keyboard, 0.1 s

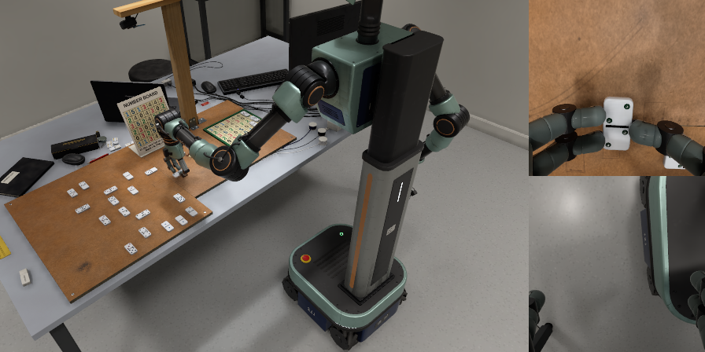R 570 1346 1395, 0 100 0, -83 0 -55, 126, tips 0 -75 146, 12 74 147, -12 74 147. L -354 1006 1231, 1 100 -1, 68 -1 -73, 18, tips 0 18 129, 12 -17 130, -12 -17 130. Base. Camera 1793, -2 64 77, 100 3 0

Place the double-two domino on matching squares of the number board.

L> d12 w20 x15
